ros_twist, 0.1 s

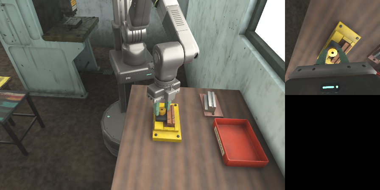R 589 -42 72, 0 0 -100, -26 97 0, 40. Camera 1046 -267 568, -73 24 -65, 31 95 0

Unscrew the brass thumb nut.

twist: {linear: {x: 0.000, y: 0.000, z: 0.000}, angular: {x: -0.01, y: 0.00, z: -2.08}}
gripper: {position: 0.040}
